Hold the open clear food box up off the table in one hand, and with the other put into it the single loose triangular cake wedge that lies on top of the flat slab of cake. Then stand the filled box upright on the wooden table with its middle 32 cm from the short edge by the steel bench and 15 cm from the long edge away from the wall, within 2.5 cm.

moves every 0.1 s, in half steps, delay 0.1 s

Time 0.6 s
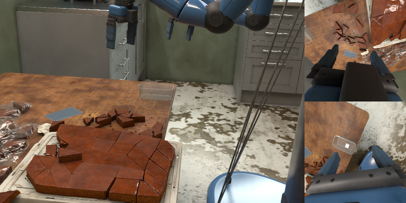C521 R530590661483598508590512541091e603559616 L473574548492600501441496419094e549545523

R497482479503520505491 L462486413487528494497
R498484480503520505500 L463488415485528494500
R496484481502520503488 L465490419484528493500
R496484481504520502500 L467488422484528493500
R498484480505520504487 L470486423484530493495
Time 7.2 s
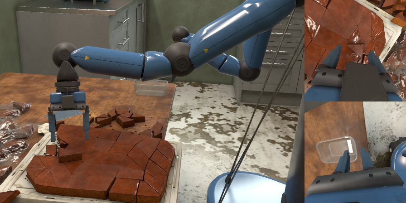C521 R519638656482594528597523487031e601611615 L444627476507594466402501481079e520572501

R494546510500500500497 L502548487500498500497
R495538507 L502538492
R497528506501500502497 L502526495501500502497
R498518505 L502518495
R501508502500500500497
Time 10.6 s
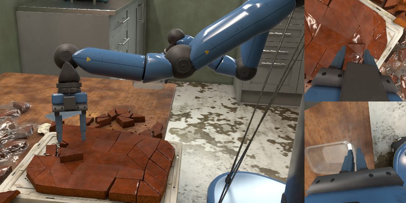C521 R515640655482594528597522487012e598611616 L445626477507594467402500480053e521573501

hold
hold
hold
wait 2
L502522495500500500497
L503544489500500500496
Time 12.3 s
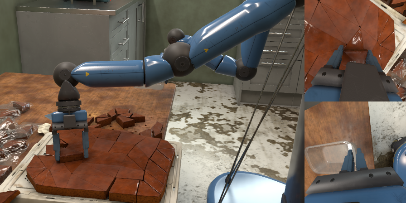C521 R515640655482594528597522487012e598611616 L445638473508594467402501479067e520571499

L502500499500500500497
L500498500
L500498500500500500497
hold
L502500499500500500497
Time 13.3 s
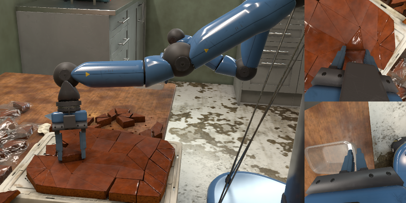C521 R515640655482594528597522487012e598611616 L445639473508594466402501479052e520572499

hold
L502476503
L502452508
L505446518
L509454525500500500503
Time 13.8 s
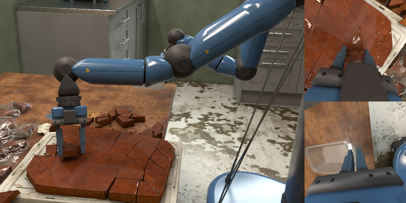C521 R515640655482594528597522487012e598611616 L445633474508594467402501479050e521573500

L506474519
hold
hold
hold
L502498499
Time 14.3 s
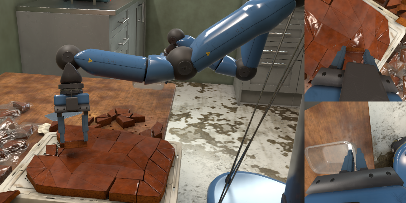C521 R515640655482594528597522487012e598611616 L446627478508594467402501480053e522575502

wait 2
L500500500
hold
L500498500500500500522
L503498501500508500500
L506496503500514500500
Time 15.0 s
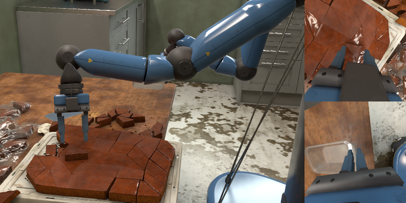C521 R515640655482594528597522487012e598611616 L447627478508594467402501479053e522575502

L510496501500518500500
L507498501500518500500
L505512497500510500500
L502526495500502500497
L501536490500500500500
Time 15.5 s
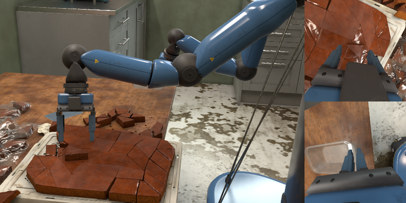C521 R515639655482594528597522487012e598611616 L448627478503594466400500493075e526580502

L501538490500500500496
L502532492
L502524495500500500497
L500518496
L501514497
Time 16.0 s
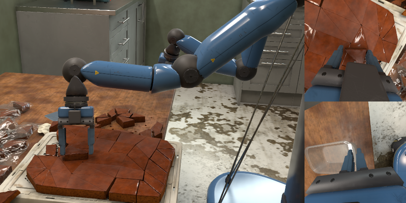C521 R515640655482594528597522487012e598611616 L448637476503594466400501493068e526580501

L501506497
hold
L500498500501500502497
hold
L500500500500500500497
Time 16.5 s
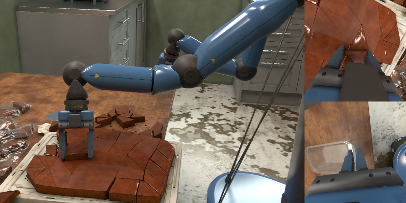C521 R515640655482594528597522487012e598611616 L448638475503594466400500493065e527581501

hold
L500500500500500500497
hold
L502500499500500500497
hold
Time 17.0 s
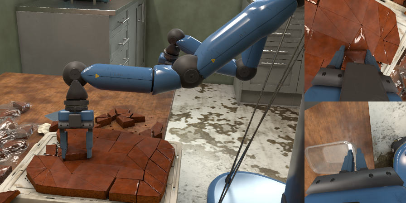C521 R515640655482594528597522487012e598611616 L448639475503594466400500493059e526581501

L502498499500500500497
hold
L500500500500500500497
hold
L500498500500500500497
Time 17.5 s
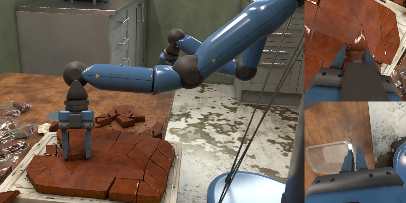C521 R515640655482594528597522487012e598611616 L448639475503594466400500493050e527581501

hold
L500500500500500500497
hold
hold
hold
L502476503
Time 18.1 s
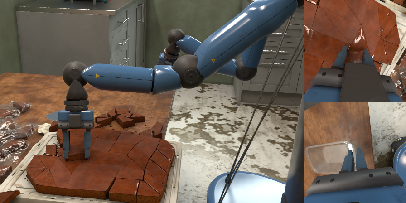C521 R515640655482594528597522487012e598611616 L448638475503594466400500493045e527581501

L502452508
L504446519
L508452526
L506472519
hold
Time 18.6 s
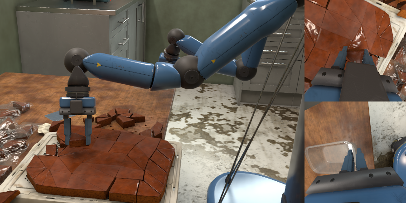C521 R515640655482594528597522487012e598611616 L449628479502594466400500493045e527582502

hold
hold
R489490485501488502500 L505484520499508503500
R478482473501476502500 L510468545499518503500
R475480468500472500500 L515464563499526503500
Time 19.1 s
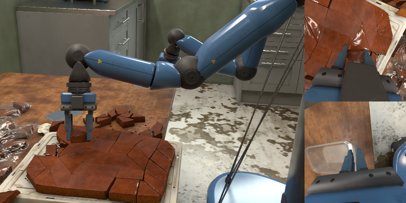C521 R514639654481594528597522490012e598611616 L450626481501594466400499495045e528583504

R476484470500470500500 L515464572499530503500
R476486470500470500500 L517470575501534502500
R476488470500470500500 L516476573501534502500
R478490473500470500500 L514482570501534502500
R478492473498470501500 L516484569500534500500
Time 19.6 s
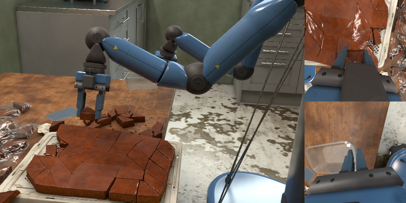C521 R508635646474594522596522518012e594610616 L454617500489594467403497524045e535589512

R479492475499470503500 L515488567500534500500
R481494474501470502500 L514490566500534500500
R481494474500470500500 L515492563500534500500
R481494474498470501500 L515494563500534500500
R481494474498470501500 L513494564500534500500
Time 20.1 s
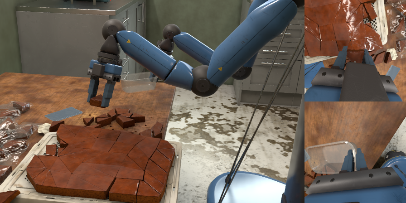C521 R502633639469594513587522544012e592610616 L458614518478594472416497554045e541593518

R481494474500470500500 L513496564499534498500
R481494474500470500500 L514496561499534498500
R482496473498470501500 L514498561500534500500
R482496473498470501500 L515498563500534500500
R481496474501470502500 L516500565500534500500
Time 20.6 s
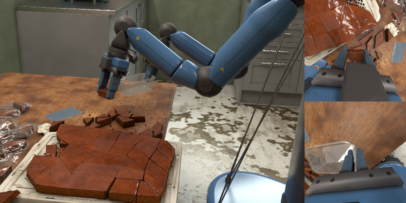C521 R497632631467594503570523567012e588609616 L462613536471594480438497578045e546595523

R480496472501470502500 L516500565500534500500
R480496470498470501500 L516500565500534500500
R479496471498470501500 L517500566500536500500
R479494471498470501500 L517500566499536498500
R478496469500470500500 L516500569499534498500
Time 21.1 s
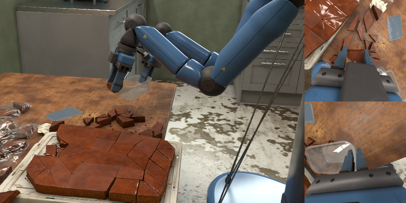C521 R491631624466594493548523585012e583608616 L466613554466594490467498594045e549596528

R477496467500472500500 L516500573500534500500
R481498471500478500500 L520502576500534500500
R485496478498486501500 L522504579499534498500
R493498488498492501500 L522504584499534498500
L522504584500530500500
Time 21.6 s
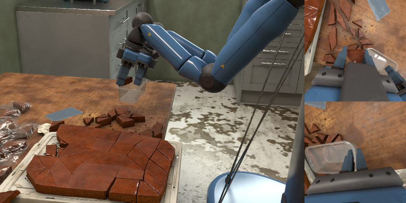C521 R485631616469594486528523593012e577606616 L471614574466594500499499600045e551595535

L521506573500522500500
R500498500 L518506561500514500500
L513506543499508498500
L508504530
L504502516
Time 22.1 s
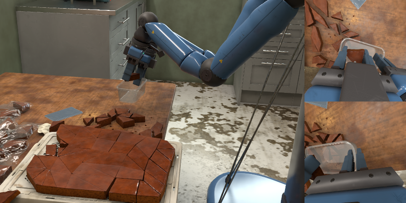C521 R485631616469594485527523594012e577606616 L477616592467594506518501598045e552592542

hold
hold
hold
hold
L500516500
L499532498502502499500
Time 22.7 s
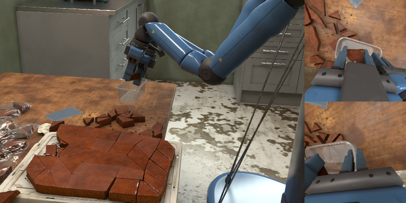C521 R485631616469594485527523594012e577606616 L477617595467594506518500598045e552592543

L501546497
L501552497
L502550499
L500546500
L501534502
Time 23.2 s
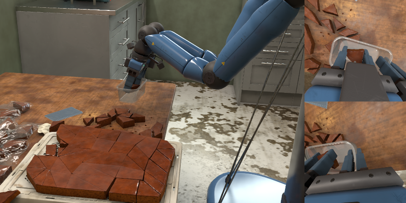C521 R485631616469594485527523594012e577606616 L477630594468594507519500598045e555595540

L500524500
L502516499
L502510499500500500526
L500504500
L500502500
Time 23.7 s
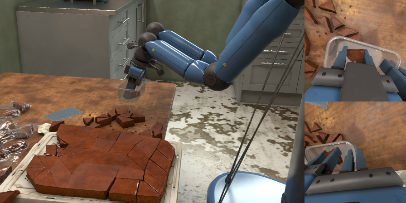C521 R485631616469594485527523594012e577606616 L477635594468594507519500598045e556596539

hold
hold
hold
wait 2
L499476498
R501500502 L498452497
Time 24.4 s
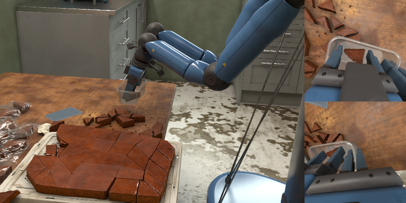C521 R485631615469594485526523594012e577606616 L477636594468594507519499598071e556596539

R502512508 L497430495
R506524519500502500500 L498420492
R511524540498506501500 L492416482
R517518559497512502500 L488420467500500500511
R520512572495518503500 L480442445
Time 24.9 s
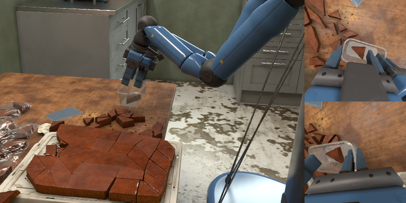C521 R486635620469594486528524593012e579606617 L476617592467594507519499598071e552593541

R521510578495522503500 L474466425500500500519
R520516576495522503500 L475484424
R518526568495518503500 L479490434500500500507
R513538548497512502500 L482494448
R508542526 L486496464
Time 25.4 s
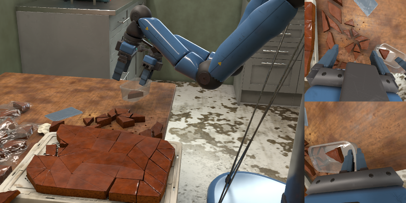C521 R492640640464592487544529585012e585608621 L470608574467594507519499598094e548593534

R504534511 L494498481
R502524503 L498500492
R501516502
R500512500500500500522
hold
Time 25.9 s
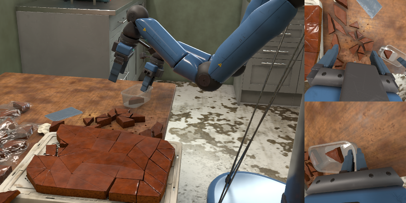C521 R493649644463592488546529584012e587609621 L468607569467594507519499598094e547594532

hold
R502500499
hold
hold
hold
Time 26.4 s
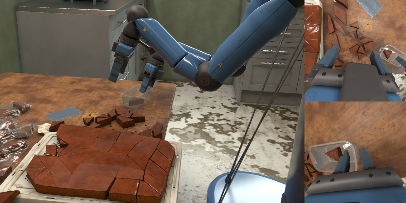C521 R493649644463592488546530584034e587609621 L468608569467594507519499598094e547594532

hold
R507476501
R517450502
R528430500
R537420497500500500528
R543422494
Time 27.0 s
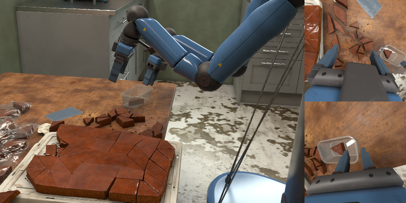C521 R497638644463592488546530584034e588609621 L468608569467594507519499598094e547594532

R544430493500500500540
R537446493500500500537
R528462493
R516480496499500498500
hold
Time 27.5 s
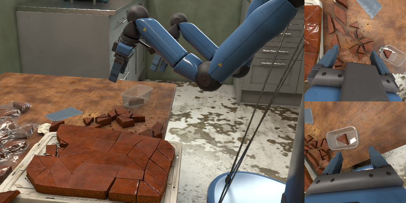C521 R507623642463592488546530584075e591610621 L468607569467594507519499598094e547594532

hold
hold
hold
hold
hold
